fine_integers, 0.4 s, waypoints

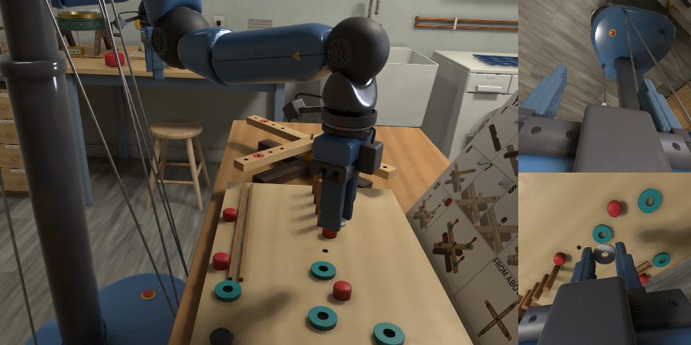R 263 -599 135, 0 -1 -100, -83 -55 1, 29. L 165 205 175, 0 0 -100, 0 -100 0, 94. Base. Camera -48 -1035 438, 36 83 -42, 92 -39 3
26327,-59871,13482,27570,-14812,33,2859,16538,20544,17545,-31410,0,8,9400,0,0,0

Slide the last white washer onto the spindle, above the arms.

32985,-46703,14777,29794,-9865,99,48,16529,20514,17553,-31414,-1,2,9400,-2,11,2
